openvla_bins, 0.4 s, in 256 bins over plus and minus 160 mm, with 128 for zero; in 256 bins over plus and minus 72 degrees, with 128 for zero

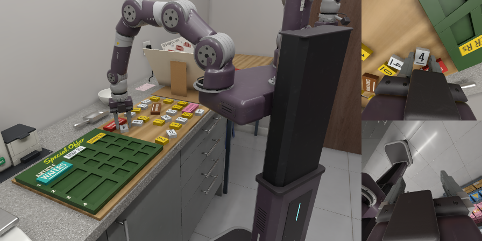R 612 -304 1205, 2 90 44, 85 -25 47, 94. L -249 19 1202, 2 89 45, -96 14 -24, 41. Base. Camera 1493, -2 -90 -44

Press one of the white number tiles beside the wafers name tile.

128 128 128 128 128 128 255 128 131 129 128 128 128 13 128 128 128
